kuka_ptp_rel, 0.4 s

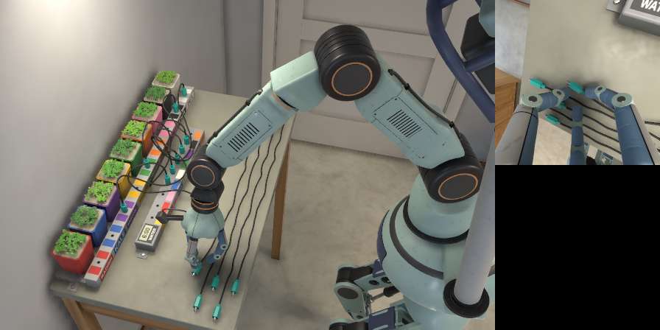R joints -17 29 102 22 35 101, 470 221 889, 5 29 -96, -19 -94 -29, 28, tips 0 -21 147, 19 11 147, -20 11 146. Torso joints 250. Base. Camera 214 810 1909, 16 -65 -74, -97 -23 0

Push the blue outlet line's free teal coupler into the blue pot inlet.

PTP_REL {A1 -0.68, A2 2.56, A3 -1.18, A4 -0.66, A5 -1.41, A6 0.89}
GRIP(21.0)
SET_thumb({thumb_x 0.0, thumb_y 2.4, thumb_z -1.0})
SET_index({index_x -2.0, index_y -0.9, index_z -0.9})
SET_middle({middle_x 1.0, middle_y -1.1, middle_z -1.0})
